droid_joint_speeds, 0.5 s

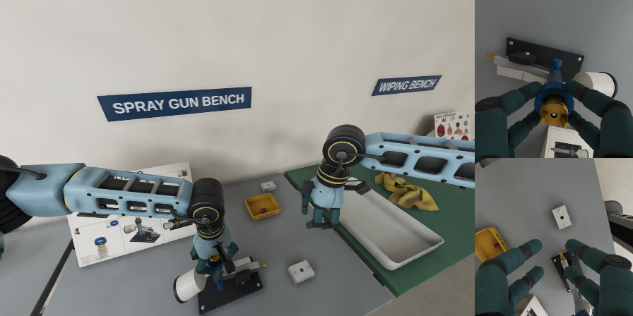R joints 134 58 -124 119 -69 84 60, 410 -231 261, 1 0 -100, -99 13 -1, 26, tips 19 -21 131, 19 21 131, -19 21 131, -19 -21 131. L joints 107 26 -107 117 -80 75 -155, 364 36 176, 0 0 -100, -46 89 0, 24, tips 21 19 130, 19 -21 130, -19 -19 130, -19 20 130. Torso joints 763. Base. Camera 144 -7 633, 84 -6 -54, -7 -100 0

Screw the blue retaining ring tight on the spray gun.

[-0.01, -0.01, 0.00, -0.01, 0.00, -0.01, 0.00, 0.77, 0.000, 0.000, 0.000, 0.000, 0.000, 0.000, 0.000, 0.000, 0.000, 0.000, 0.000, 0.000, 0.07, -0.02, -0.08, -0.01, 0.06, -0.07, 1.34, 0.58, -0.003, 0.027, 0.003, 0.000, -0.021, 0.001, 0.000, -0.024, 0.001, 0.000, 0.029, 0.001, 0.002, 0.000, 0.000, 0.000]
